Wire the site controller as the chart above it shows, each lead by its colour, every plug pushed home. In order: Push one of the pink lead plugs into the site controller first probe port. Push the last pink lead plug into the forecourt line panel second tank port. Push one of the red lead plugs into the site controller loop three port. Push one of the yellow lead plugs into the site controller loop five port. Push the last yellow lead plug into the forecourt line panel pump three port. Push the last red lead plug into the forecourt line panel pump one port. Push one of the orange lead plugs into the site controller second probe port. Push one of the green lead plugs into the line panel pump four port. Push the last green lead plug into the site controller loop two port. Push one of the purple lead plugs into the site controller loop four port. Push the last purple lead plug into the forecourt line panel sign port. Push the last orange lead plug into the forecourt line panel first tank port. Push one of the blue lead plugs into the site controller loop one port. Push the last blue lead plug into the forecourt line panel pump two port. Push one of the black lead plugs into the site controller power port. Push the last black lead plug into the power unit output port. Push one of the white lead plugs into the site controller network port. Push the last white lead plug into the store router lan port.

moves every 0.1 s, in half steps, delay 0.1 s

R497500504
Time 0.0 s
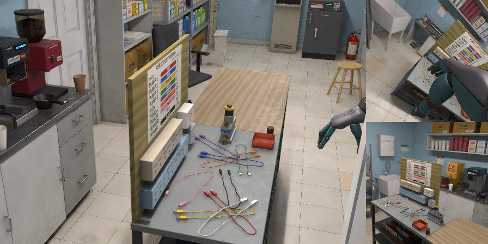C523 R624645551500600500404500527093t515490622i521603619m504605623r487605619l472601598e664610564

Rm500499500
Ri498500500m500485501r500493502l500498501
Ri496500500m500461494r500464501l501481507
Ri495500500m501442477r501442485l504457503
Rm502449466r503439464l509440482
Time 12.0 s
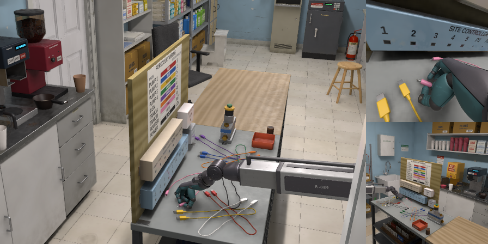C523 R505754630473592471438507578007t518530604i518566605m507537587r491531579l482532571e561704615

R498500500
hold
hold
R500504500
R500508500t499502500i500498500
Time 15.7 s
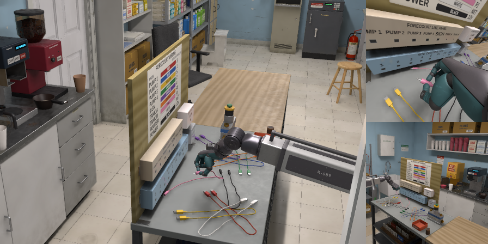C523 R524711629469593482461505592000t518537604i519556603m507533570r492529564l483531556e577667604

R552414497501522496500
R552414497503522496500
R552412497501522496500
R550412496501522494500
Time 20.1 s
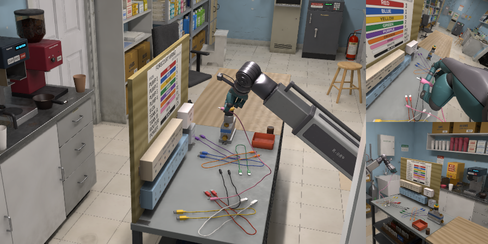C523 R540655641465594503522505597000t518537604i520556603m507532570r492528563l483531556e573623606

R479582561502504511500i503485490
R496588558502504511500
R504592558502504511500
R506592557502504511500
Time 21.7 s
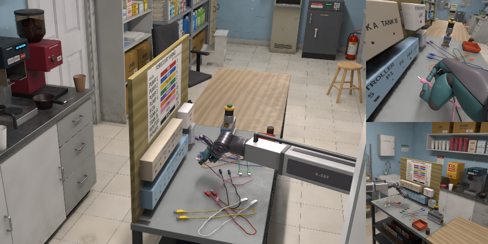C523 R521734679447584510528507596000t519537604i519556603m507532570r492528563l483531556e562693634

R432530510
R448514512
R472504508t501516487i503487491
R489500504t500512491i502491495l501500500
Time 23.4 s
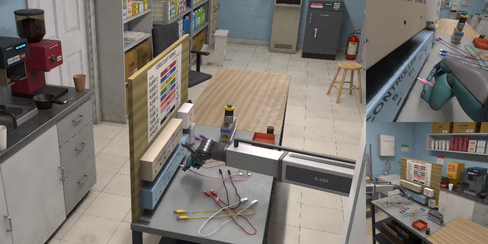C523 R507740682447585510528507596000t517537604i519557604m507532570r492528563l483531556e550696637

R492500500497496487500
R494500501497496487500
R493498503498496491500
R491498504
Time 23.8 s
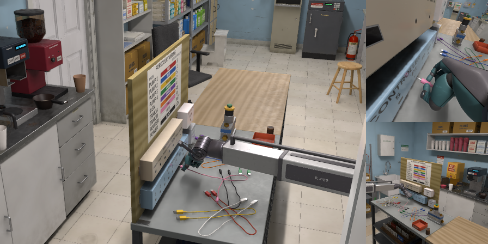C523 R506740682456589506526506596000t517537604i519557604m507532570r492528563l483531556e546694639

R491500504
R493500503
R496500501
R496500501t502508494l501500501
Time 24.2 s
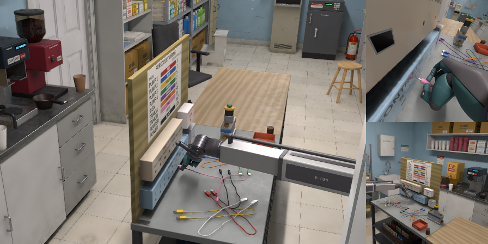C523 R505740682456590505525506597000t517537604i519557604m507532570r492528563l483531556e544694640

hold
hold
hold
R496500501
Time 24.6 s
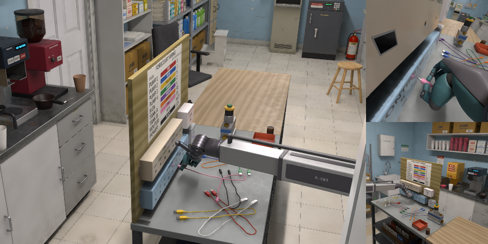C523 R504740682456590505525506597000t518537604i519557603m507532570r493528563l483531556e544694640

R493498503
R493498503
R493498503t501510493i502491495
R493498503t502511492i502490494
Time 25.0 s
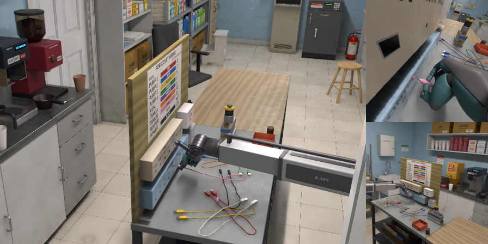C523 R504740683456590505525506597000t518537604i519557603m507532570r493528563l483531556e543693640

R491498502t502513490i502488492
R491500502t502515489i502486491
R493500503t503517487i503485489
R493500503i503484489
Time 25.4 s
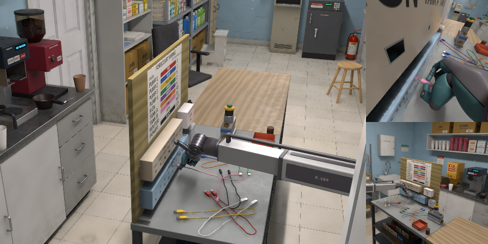C523 R503739683456590505525507597000t518537604i520557603m507532570r493528563l483531556e543693640

Ri503484489
R496500501t503518486
hold
hold
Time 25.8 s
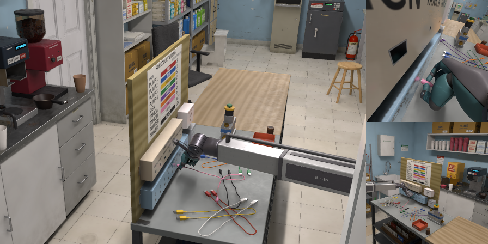C523 R502739683456590505525506597000t518537604i519557603m507532569r493528563l483531556e542693640

hold
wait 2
R498500502t502514490i502488493
R500500502500498500500t501505497i501496498r499500500
Rt500499500i499500500r500500501l499500500
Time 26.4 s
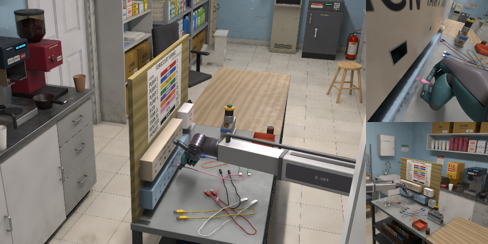C523 R503739683456590505525506597000t518537604i520557604m507532569r493528563l483531556e543693641

Ri499501500r500500499l500500499
Rt500499500r500500499l501500500
R500502500t500499500i500501500l501500500
R507504497504502509500t500496500i499503500
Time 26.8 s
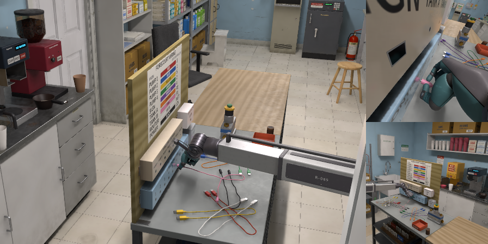C523 R502739683456590505524506597000t518536605i519558604m507532569r492528563l483531556e543693641

R515506497508504518500t500493501i499507501m500500504r500500503l500500502
R519508496510504522500t500495500i499507501m500501507r500500505l500500508
R517508495510504522500t499499499i499504501m500502512r499502511l500500511
R509504498507504514500i500500501m500502508l500500506
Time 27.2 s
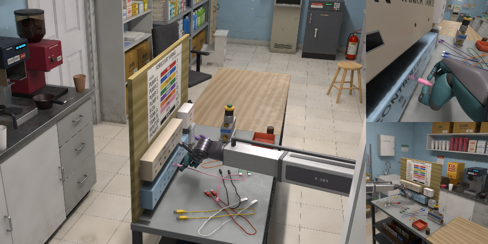C523 R505740682444582511526504596004t518530605i518565605m507533575r492528567l483531560e551699636

R502500500t500501499i500499500m499502506l500500505
Rm499502504r500501503l500500504
R500502500r500501503
Rm500501503l500501502
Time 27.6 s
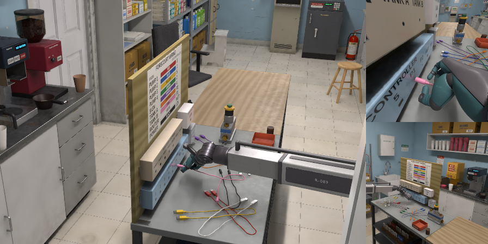C523 R506740682441580514527503596004t518531604i518565605m506535583r492531576l482531567e552699635

Rm500501503l500501502
Rt500503500i501497499m500501503l500502502
R498502500t500505500i501495499l500501502
hold
Ri500496499
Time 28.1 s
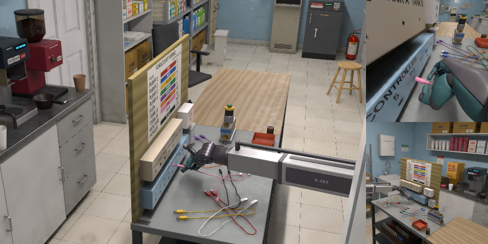C523 R506740682441580514527503596000t518534604i519561604m506536587r492531578l482532570e552700635

Ri500496499
Rt500501500i501496499
Rt500502500i501496499
Rt500503500i500500501
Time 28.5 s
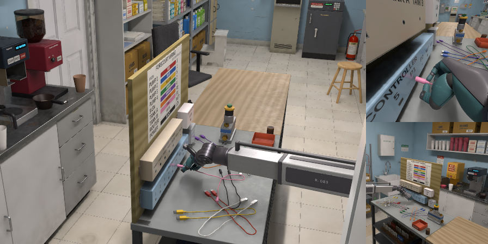C523 R506740682441580514527503596000t518537604i519557603m506536587r492531578l482532570e552700635

Rt500503498i500497498
Rt501510494i502490494m500498496r500499496l501500498
Rt502517489i503484488l501499496
Rt503519487i504483487m500498496r500499496l502499496
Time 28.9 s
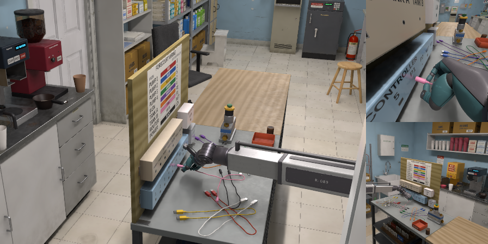C523 R506740682441580514527503596000t517538604i519555602m506535585r492531576l482532569e552700635

Rm500498496r500499496l502499496
Rt503519486m500498496r500499496l502500496
Rt503516490i503488492m500499496r500499496l501499496
Rt502511493i502492495m500499496r500499496l501499496
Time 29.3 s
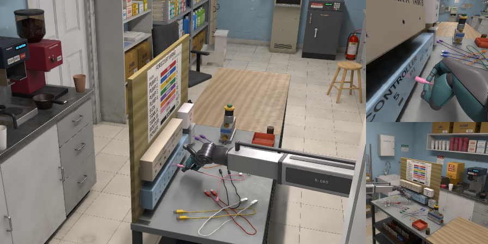C523 R506741682441580514527503596000t517538604i520554602m506533580r492530572l484531563e552700635

Rt502509494i502493496m500499496r500499496l500499496
Rm500499496r500499496
R496498501t502510493i501491494m501499496r500499496
R487496501502502502500t501512492i497490493m501499496r500500496l500501499
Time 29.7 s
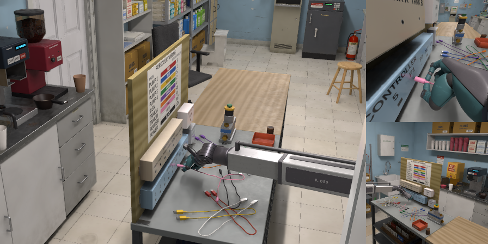C523 R506741682442580514528503596000t517539604i525554603m506532575r492528568l483530559e552700636

R484496501501504504500t502513492i498490493m500500497
R484496501501504504500t504515491i501488492r500500497l500501499
R482498500501506504500t505516490i502487491m500501498r500500497
R478496499503506507500t506517488i503486490
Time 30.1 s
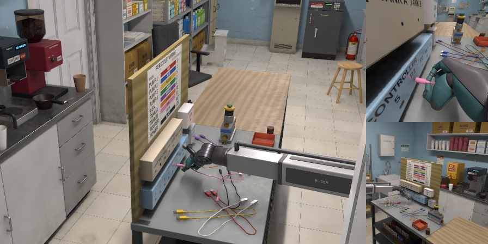C523 R505740683440578517531503595000t514542603i520552600m507532571r492528565l483531557e551701635

R474494499503506505500
R469496500502508502500
R469496500t507514490i503488492
Rt506511493i502490495m500500501r499501499l501500501
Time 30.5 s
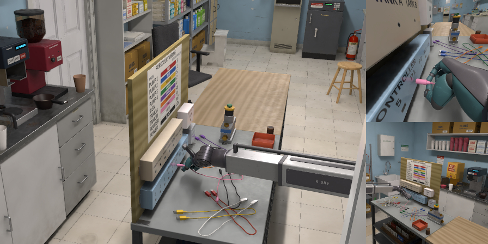C523 R505740684438575522537503593000t513544602i520551599m507532570r492528564l483531556e549702634

Rt506507496i501493497m500500502r499501500l501500503
R470494498500500498500t506504498i501495499m500500504r499501502l501500504
R477494495500500498500i501494497m500501505r500501502l501500505
Rt508503499i501493496m500501505r500500502
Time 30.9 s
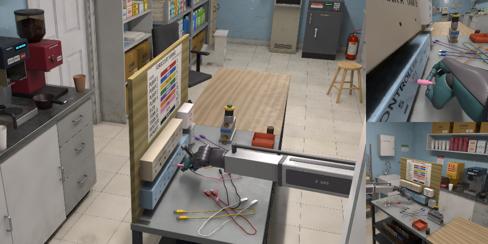C523 R503741684438575522537504593000t511546600i521553602m507533572r492529566l483531558e548702634

Rt508503499i500491494
R482496496t508505498i501490493
R490500498
R492502498
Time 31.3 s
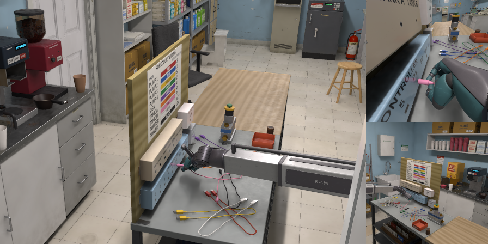C523 R503741684437575522537504593000t511546600i520553602m507533574r492529569l483531561e549702634

Rt508507496i502489492m500500502r500500498
R488500499
R484500499t507508495i502488491m500500501r500500497l501500500
R482500500
